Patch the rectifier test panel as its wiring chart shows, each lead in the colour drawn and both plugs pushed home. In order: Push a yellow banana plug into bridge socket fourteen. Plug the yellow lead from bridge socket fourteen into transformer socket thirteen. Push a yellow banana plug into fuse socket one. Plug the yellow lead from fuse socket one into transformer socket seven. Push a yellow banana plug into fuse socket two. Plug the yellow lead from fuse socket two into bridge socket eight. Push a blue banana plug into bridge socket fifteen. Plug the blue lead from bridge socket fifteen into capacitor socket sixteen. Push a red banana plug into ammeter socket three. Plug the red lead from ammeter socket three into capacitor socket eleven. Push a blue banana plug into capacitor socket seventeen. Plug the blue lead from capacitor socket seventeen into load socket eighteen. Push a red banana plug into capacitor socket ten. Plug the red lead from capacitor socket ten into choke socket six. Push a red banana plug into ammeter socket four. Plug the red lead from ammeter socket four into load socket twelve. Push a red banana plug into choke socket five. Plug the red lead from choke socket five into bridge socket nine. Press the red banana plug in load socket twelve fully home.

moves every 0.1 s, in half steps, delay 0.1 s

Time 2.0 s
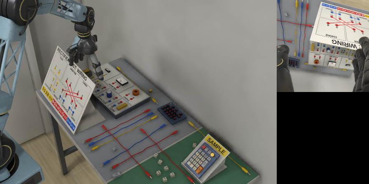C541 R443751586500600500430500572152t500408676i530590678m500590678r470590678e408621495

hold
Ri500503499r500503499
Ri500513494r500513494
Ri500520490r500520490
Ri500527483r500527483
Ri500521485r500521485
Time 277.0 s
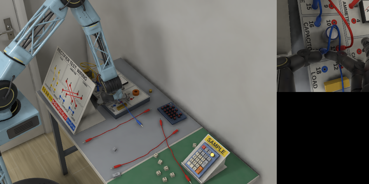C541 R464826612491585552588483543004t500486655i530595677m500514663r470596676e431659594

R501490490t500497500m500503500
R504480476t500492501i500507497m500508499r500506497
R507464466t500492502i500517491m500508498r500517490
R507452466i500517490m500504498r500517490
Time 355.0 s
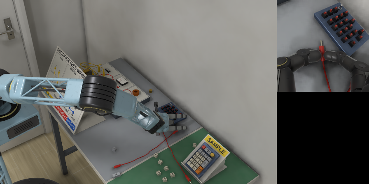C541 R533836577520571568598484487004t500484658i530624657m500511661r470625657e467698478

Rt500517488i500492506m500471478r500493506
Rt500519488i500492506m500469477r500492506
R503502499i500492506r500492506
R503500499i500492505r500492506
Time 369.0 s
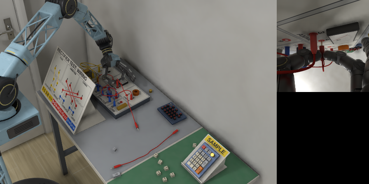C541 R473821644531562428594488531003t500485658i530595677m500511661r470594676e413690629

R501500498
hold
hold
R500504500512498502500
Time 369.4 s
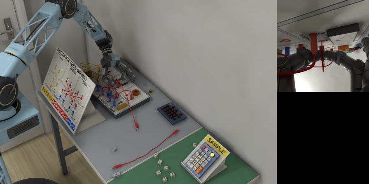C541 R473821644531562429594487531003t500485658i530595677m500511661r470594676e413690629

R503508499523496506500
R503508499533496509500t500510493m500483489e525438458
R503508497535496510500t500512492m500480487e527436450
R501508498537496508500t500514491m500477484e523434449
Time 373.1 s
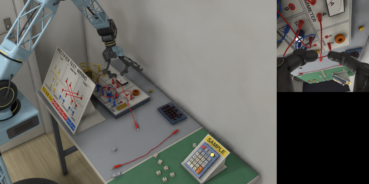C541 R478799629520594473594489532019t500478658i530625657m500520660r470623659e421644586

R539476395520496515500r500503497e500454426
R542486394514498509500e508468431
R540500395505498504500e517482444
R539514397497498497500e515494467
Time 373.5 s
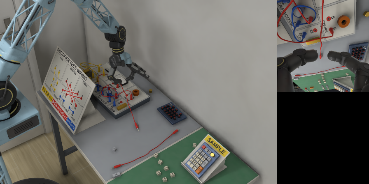C541 R486796609513598484594493533019t500478658i530625657m500520660r470623659e422637572

R536524400490496492500
R534534406485496489500
R531546413484496486500
R527562425482496485500
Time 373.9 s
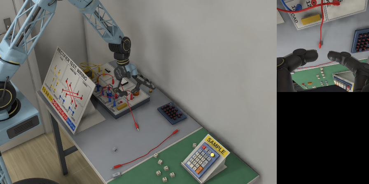C541 R493801589518596479593491536019t500478658i530625657m500520660r470623659e424639573

R521576437482496485500
R519586449484498486500
R515586463487498489500
R509580473489498490500
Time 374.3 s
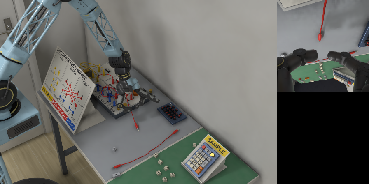C541 R498816576526591469591487539019t500478658i530625657m500520660r470623659e427652590

R505570485
R501562496
R503546499
hold
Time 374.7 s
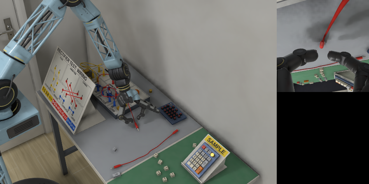C541 R499829573530589466591485540019t500478658i530625657m500520660r470623659e429664601

R499504502
hold
hold
R504506495509500505500
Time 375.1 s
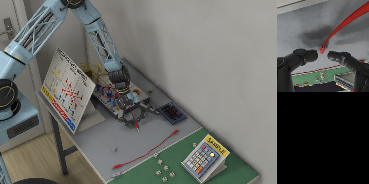C541 R499831573530589466590485540019t500478658i530625657m500520660r470623659e428665602

R507508492518502508500
R511510487522504510500
R509510492519502506500
R503512497511500504500
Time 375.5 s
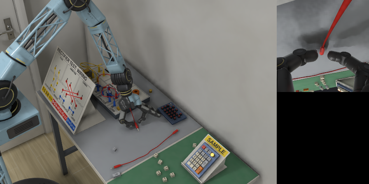C541 R501833572525593475592485537019t500478658i530625657m500520660r470623659e437662589

R501514498506500502500
hold
R500504500
hold
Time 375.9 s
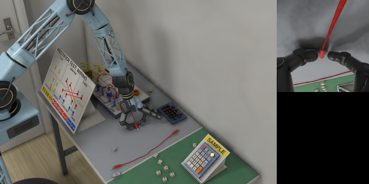C541 R501835572524595478592485537019t500478658i530625657m500520660r470623659e440663587

Rt500503500m500496500r500502498
Rt500505500m500495500
Rm500495500
Rt500504500m500495500
Rt500503500m500495500
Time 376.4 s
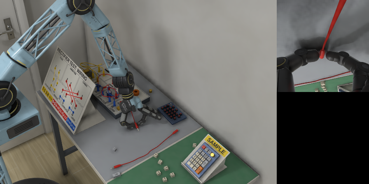C541 R501835572524595478592485537010t500482658i530625657m500515660r470622660e440663587

Rt500503500m500495500
Rt500504500m500495500
Rt500502498i500499501m500494496
Rt500509493i500493506m500483488r500499500
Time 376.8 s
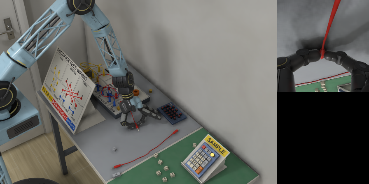C541 R501835572524595478592485537004t500484659i530625657m500512661r470622660e440663587

Rt500516489m500474480r500496504
Rt500518487i500492506m500472478r500493505
R500498500t500517489i500492506m500474482r500493506
R500496500t500514492i500492506m500479487r500492506
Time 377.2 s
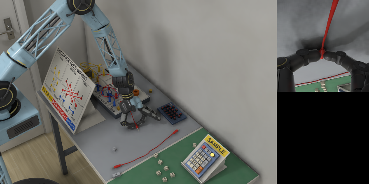C541 R501835572524595478592485537004t500484658i530617663m500511660r470614665e440663587

Rt500510494i500492505m500484491r500492505
R500494500i500492505m500485491r500492505
R500488500i500492505r500496503
R500476500i500492505r500495503
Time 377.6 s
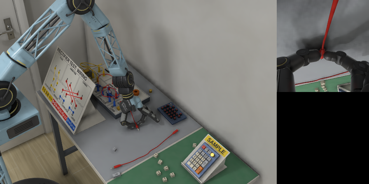C541 R501834572524595478592485537004t500484658i530607670m500511661r470605672e439661587

R500464500i500492504r500497501
R500466500i500494503r500500499e494470466
R500480500i500495502r500499500e499482477
Ri500496502r500496502e504494489
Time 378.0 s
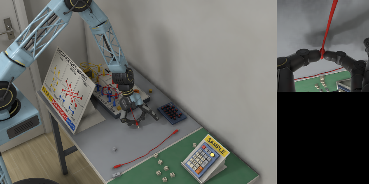C541 R501828572524595478592485537004t500484658i530598675m500511661r470602673e438656582

Rr500494503
hold
hold
R494472513503490511500r500497501e503474453
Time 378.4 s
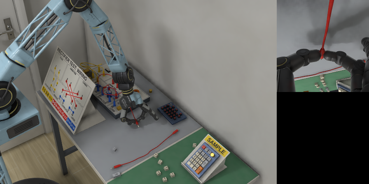C541 R501828571524595478592485537004t500484658i530595677m500511661r470597675e438656582

R488444523504478520500e505450411
R484420528504472525500t500511494m500483490e500438394
R481420532506470525500t500512492m500480487e496446404
R478422541508470526500t500514491m500478485
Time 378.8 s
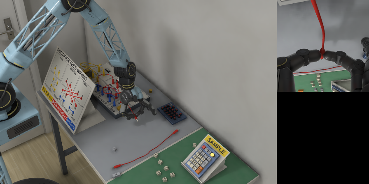C541 R498817576515597483587495549004t500484658i530594677m500511661r470594676e438646565

R477422543508470526500t500516490m500475483
R477420543511470525500t500518488m500473480
R476420547511470525500t500520487m500470478
R472422545513470525500
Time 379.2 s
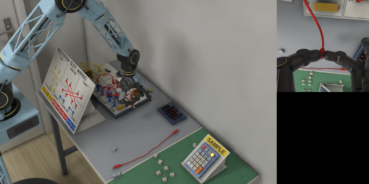C541 R493802585502600491574505567004t500484658i530594677m500511661r470594676e436639550

R473422548513470525500t500520487m500470478
R474424546513470523500m500470477
R474424546515470524500
R474430546515472524500
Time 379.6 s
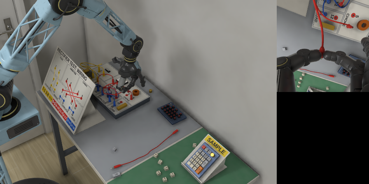C541 R487786595488599498557509581002t500485659i530594677m500510661r470594676e435636540

R477440543515472524500
R482462536517474525500
R484486528516476527500
R490514518515476530500
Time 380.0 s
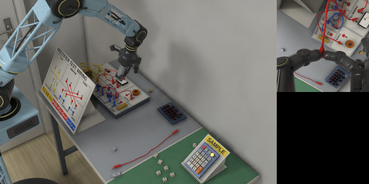C541 R482776603473596504540507592002t500484659i530594677m500510661r470594676e439639535

R491532514513476530500
R492542510515478530500
R492542510516480528500
R495542509518482529500t500521484
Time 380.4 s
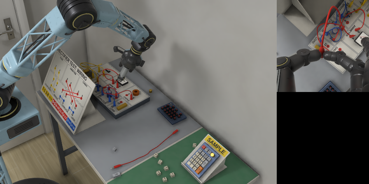C541 R480782606453588507523504597002t500484659i530594677m500510661r470594676e453653532

R494544511520482530500
R494554511521484532500e571608477
R494566511520488534500e571620484
R495582509516492535500e563620508
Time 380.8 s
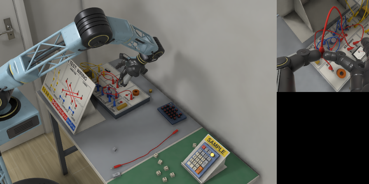C541 R479791608435575511511494599002t500484659i530594677m500510661r470594676e467673529

R492590510512496534500e551612536
R493588508509498528500e540602539
R496582505506500519500e532592523
R499570502503500509500t500520486m500471479
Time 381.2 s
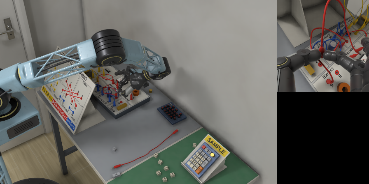C541 R477808610420558515510488599002t500484659i530594677m500510661r470594676e475694535

R497560501t500518488i500498501m500475483r500498501
R499538502t500514491i500496501m500479487r500495502
R500516500t500512492i500497501m500483490r500497501
Ri500499500r500499500
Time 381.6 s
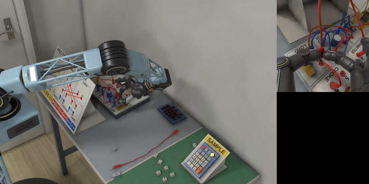C541 R477818610418556515510488599002t500484660i530591678m500510661r470591678e477702536

Ri500502499r500502499
hold
hold
R504504499501500503500
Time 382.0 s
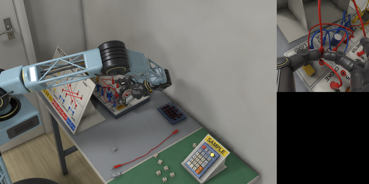C541 R477818610419556515510488599002t500484660i530593677m500510661r470592677e477701536

R510510501500500506500i500502499r500502499
R510512501500500506500
R508512503501500504500
R502510501501500503500
